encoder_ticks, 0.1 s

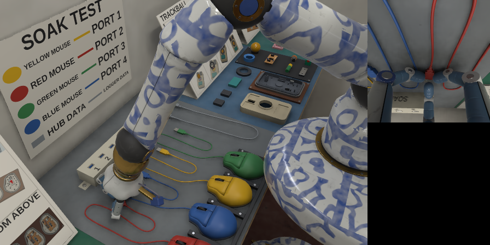R joints -39 53 -4 103 -46 13 21, 518 262 4, 34 -2 -94, 47 87 15, 13, tips 0 -16 132, 13 10 132, -10 6 130. Torso joints 585. Base. Camera 131 616 675, 37 -66 -65, -87 -49 0
1605,2650,1999,3217,1520,2194,2286,13,0,-16,132,13,10,132,-10,6,130,585,0,0,2048

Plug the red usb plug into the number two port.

1621,2626,2014,3226,1523,2209,2270,0,0,-13,131,9,5,130,-10,6,130,585,0,0,2048
